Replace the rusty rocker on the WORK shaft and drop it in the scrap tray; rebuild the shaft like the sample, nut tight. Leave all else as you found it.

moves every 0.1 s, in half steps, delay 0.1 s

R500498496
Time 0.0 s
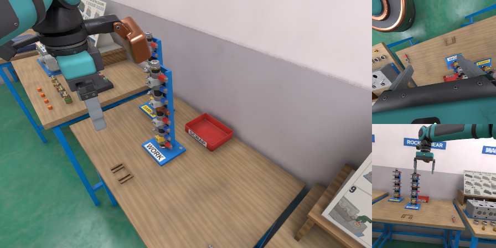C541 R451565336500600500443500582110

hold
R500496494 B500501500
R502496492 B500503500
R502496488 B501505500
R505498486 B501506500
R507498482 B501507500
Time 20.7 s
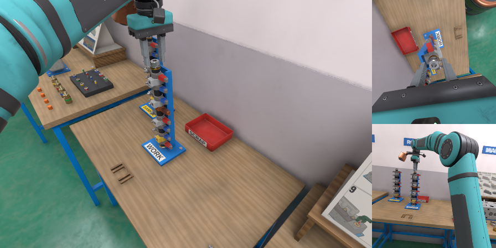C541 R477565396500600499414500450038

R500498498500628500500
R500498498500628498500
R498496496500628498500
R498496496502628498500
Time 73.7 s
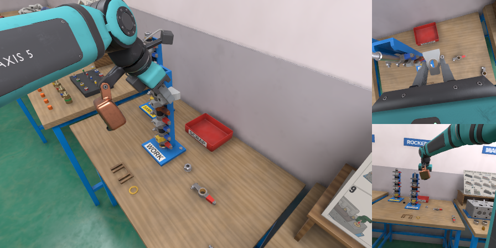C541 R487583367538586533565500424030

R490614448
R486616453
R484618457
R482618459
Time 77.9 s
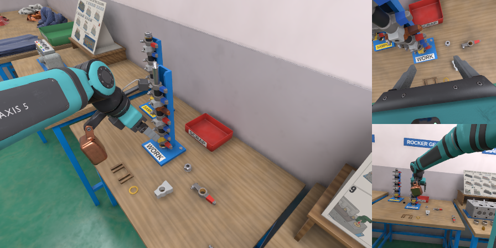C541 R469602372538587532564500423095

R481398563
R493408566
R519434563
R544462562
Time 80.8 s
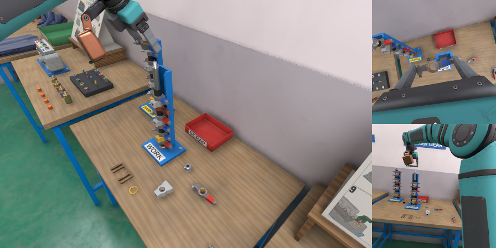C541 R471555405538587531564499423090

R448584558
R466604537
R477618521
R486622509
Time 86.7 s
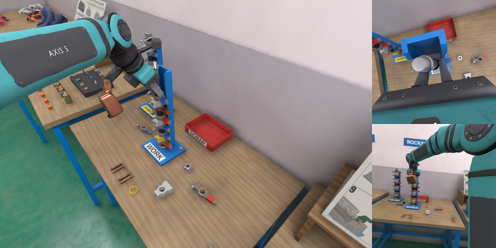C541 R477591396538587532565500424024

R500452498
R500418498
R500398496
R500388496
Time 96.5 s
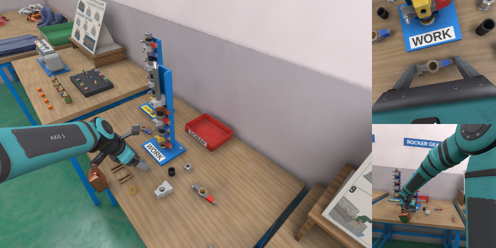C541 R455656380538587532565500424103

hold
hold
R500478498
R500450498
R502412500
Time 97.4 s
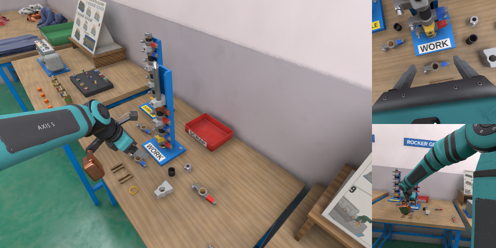C541 R457635381538587532565500424083

R520366509502500500485
R522366511
R524368511500500498481
R533388521500500498500
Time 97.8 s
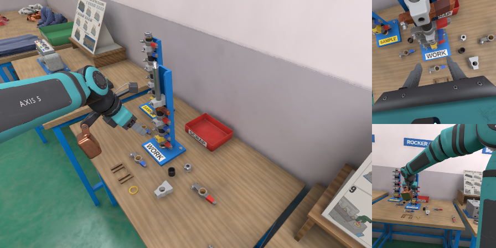C541 R460614382537587532565500424062

R551420536
R562460549
R564490553
R552506544
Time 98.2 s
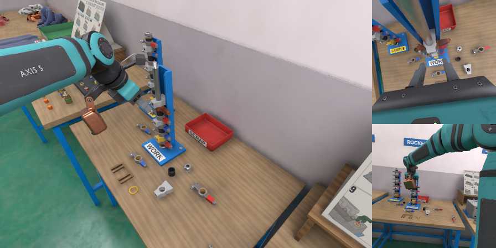C541 R468598388538587532565500424043

R541514532
R525512517
R512508506
hold
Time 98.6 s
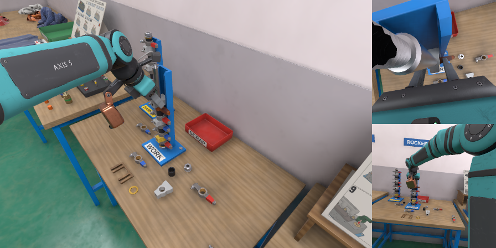C541 R476601396538587532565500424043

R500496498
hold
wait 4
R498496496
hold
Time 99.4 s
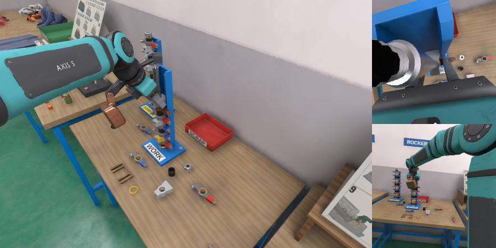C541 R477601396538587532565500424043

hold
hold
R500498498500500500460
R500498498500500500460
R500496498500500500467
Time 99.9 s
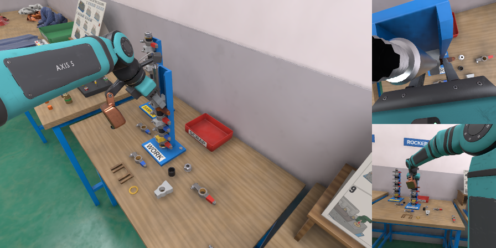C541 R477601396538587532565500424032

hold
R500490498
R500466498
R500438496
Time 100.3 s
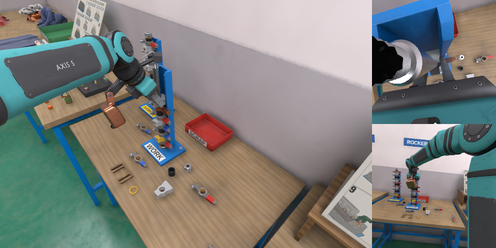C541 R477599396538587532565499424030

R500408496
R500396498
R500388498
R500388498
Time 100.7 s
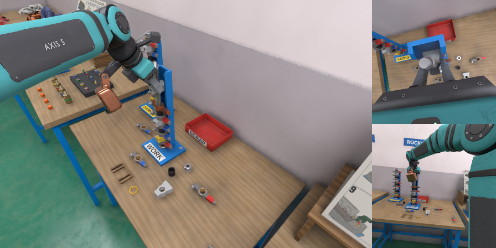C541 R477585396538587532565500424030

R500388498
R498388496
R492390488
R483404473
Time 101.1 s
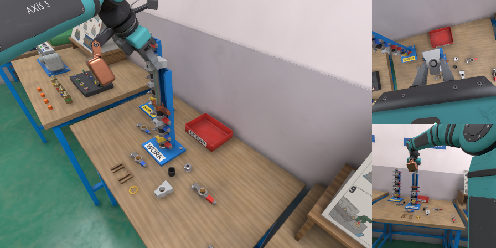C541 R476562395538587532565500424030

R466452447
R453506424
R457562420
R471592431
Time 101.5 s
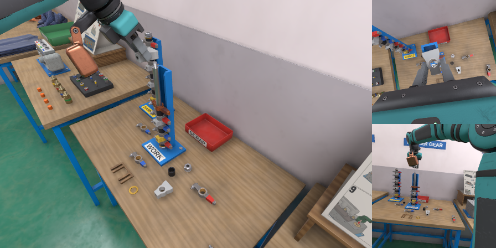C541 R470558386539586532565500424030

R488614449
R496618460
R498620462
R500620462
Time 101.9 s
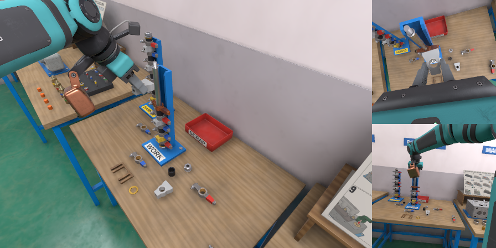C541 R468582376538586532565500424030

R500620462
R500618462
R500618462
R499620464
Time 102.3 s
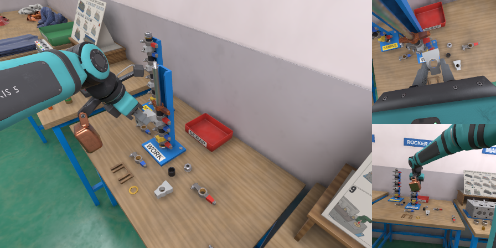C541 R468601371538586532565500424030

R499620464
R497620464
R500620462
R499620464
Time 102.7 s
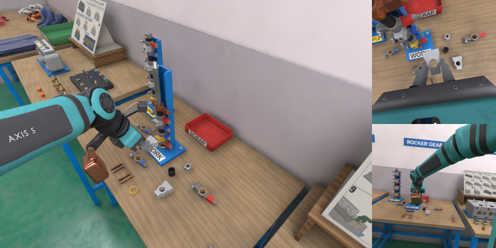C541 R468627364538587532565500424030

R499616468
R499608472
R499594482
R500578490
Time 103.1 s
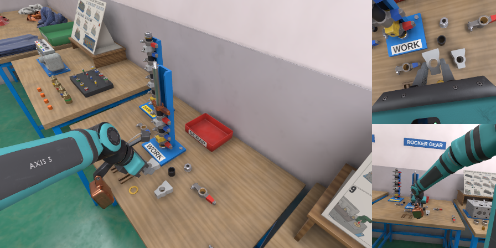C541 R468645360538587532565499424030

R498554496
R500532496
R498514496
R500504498
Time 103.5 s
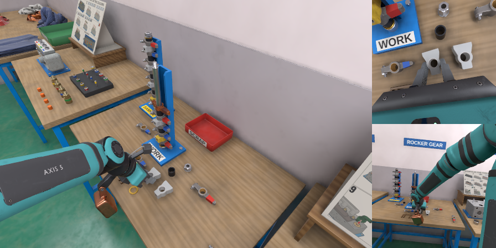C541 R468655359538587532565499424030

hold
hold
R500500498500500502514
R500500498500500500512
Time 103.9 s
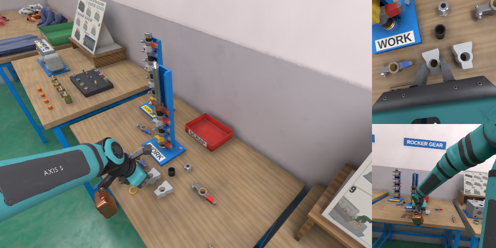C541 R468656359538586532565500424030

hold
hold
R500490498
R500464500
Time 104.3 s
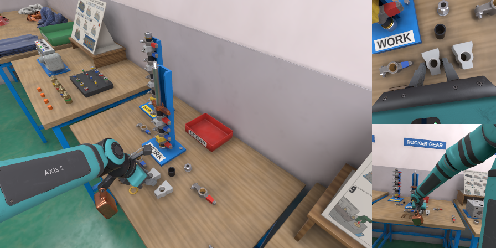C541 R468656359538586532565500424042

R498432504500500500512
R495400516
R493384532500500500517
R492378550
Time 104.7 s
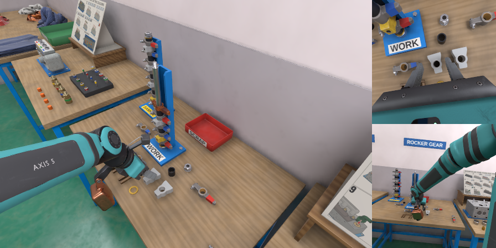C541 R468641362538587532565500424072

R490380562500500500517
R489382566
R489382568500500500517
R493382566
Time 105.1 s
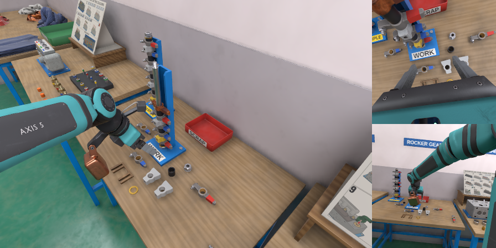C541 R466622372538587532565499424099

R499388568502500500504
R521414569
R543446568
R558478562
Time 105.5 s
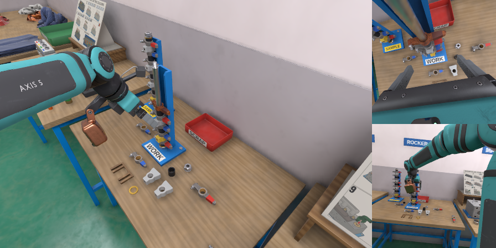C541 R467604385538587532565500424110

R558498552
R549510538
R535514525
R520510511
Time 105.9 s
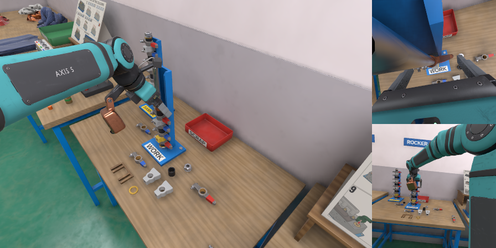C541 R477604394538587532565500424110

R506502504
hold
R498498498
hold
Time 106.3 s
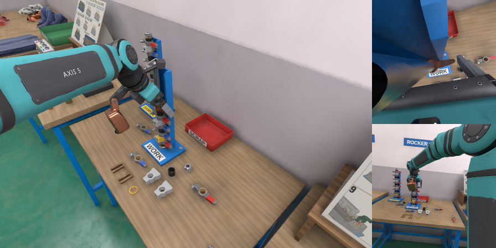C541 R479605395538587532565500424110

hold
R500496498500500500460
R500496498500500500460
R500496498500500500460
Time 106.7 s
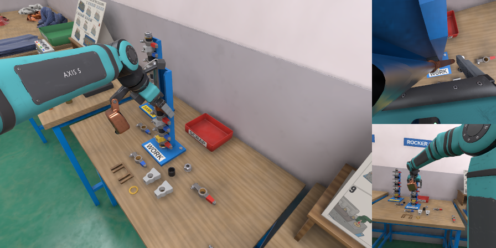C541 R479605395538587532565500424098

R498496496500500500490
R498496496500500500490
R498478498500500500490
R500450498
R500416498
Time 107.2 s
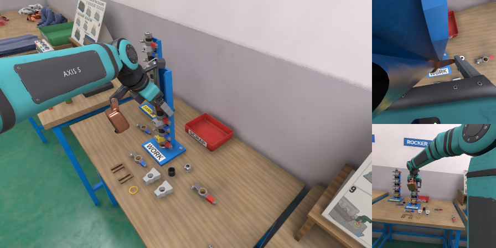C541 R479604396538587532565500424097

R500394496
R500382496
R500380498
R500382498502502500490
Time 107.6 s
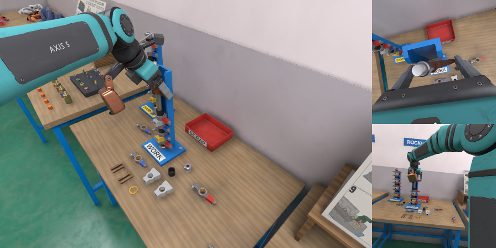C541 R479585395538587532565500424100

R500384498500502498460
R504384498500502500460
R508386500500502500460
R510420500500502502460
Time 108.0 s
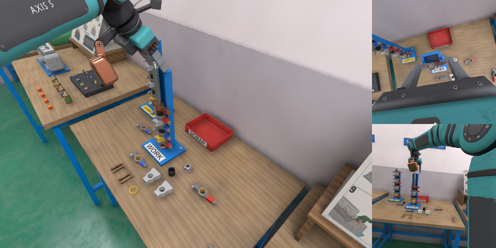C541 R479562396538587531564500423048

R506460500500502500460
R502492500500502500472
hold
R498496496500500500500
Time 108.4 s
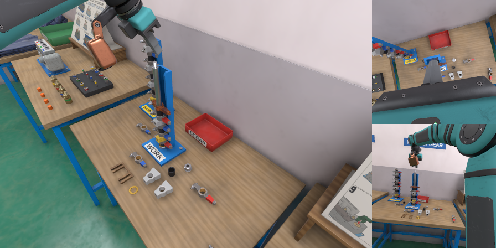C541 R480557396538587531563500422000

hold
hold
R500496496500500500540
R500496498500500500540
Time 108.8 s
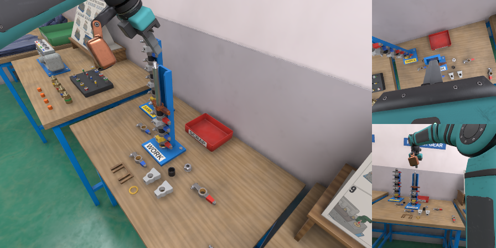C541 R480557396538587531563500423000

R500496498500500500540
R498498498500500500540
R498498496500500500540
R498498496500500500540
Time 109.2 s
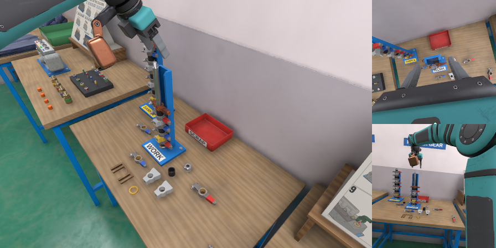C541 R480557396538587530563500423079

R500496496500500500521
hold
hold
R496512496502498498500
R492536496
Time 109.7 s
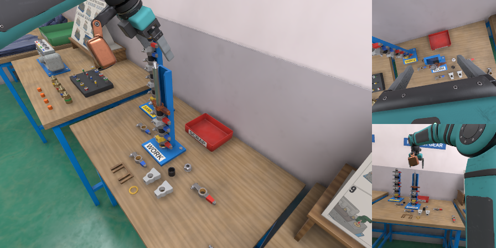C541 R480557396538588530563500423109

R490562494502496498500
R492582496
R496590496
R498592496
